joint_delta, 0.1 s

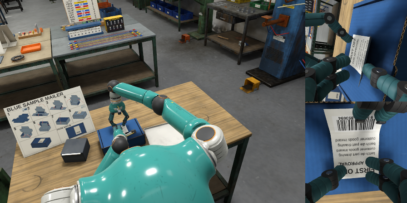R joints 89 16 -55 39 81 -98 -51, 558 -25 932, -17 8 -98, 0 100 8, 26, tips 0 -22 146, 12 21 147, -12 21 146. L joints 33 8 -42 121 -17 -88 55, 475 -9 946, 85 -15 -51, -52 -15 -84, 17, tips 0 18 146, 12 -16 146, -12 -16 146. Torso joints 485. Base. Camera -356 87 1739, 76 -27 -59, -38 -92 -7

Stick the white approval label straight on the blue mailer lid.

R489495497497493513496501t500500500i500500500m500500500 L500501500501500500500499t500500500i500500500m500501500 B500500500
